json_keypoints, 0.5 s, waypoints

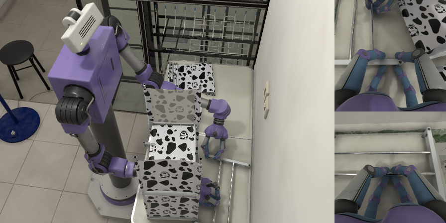R 673 -290 34, 66 -1 -75, -54 -70 -46, 14, tips 0 -16 178, 16 0 178, -1 17 178, -17 2 178. L 623 -34 36, -8 -70 -71, -75 -42 50, 44, tips 0 32 178, 32 0 179, 0 -32 178, -32 0 178. Camera 632 -1008 1743, -15 58 -80, 98 19 -4
{"right": {"points": [593.9, -289.4, 123.9, 682.2, -278.3, 41.7, 663.9, -302.3, 25.8], "thumb": [0.0, -16.3, 178.5], "index": [16.0, -0.5, 178.1], "middle": [-0.7, 17.4, 178.0], "ring": [-16.7, 1.6, 178.3]}, "left": {"points": [632.4, 50.7, 120.6, 599.2, -47.3, 51.9, 647.5, -20.2, 19.8], "thumb": [0.0, 31.6, 178.4], "index": [32.0, 0.0, 178.6], "middle": [-0.5, -32.0, 178.3], "ring": [-32.1, 0.1, 178.5]}}

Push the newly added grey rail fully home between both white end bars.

{"right": {"points": [593.5, -287.3, 124.9, 678.0, -281.0, 39.4, 667.2, -295.2, 30.0], "thumb": [-1.0, -9.6, 174.7], "index": [10.0, 5.1, 175.2], "middle": [5.0, 11.1, 174.9], "ring": [-9.8, -5.2, 174.4]}, "left": {"points": [632.4, 50.7, 120.6, 599.0, -47.4, 52.0, 647.7, -20.1, 19.6], "thumb": [0.0, 31.2, 178.4], "index": [32.4, 0.0, 178.8], "middle": [-0.5, -31.9, 178.2], "ring": [-32.0, 0.2, 178.4]}}
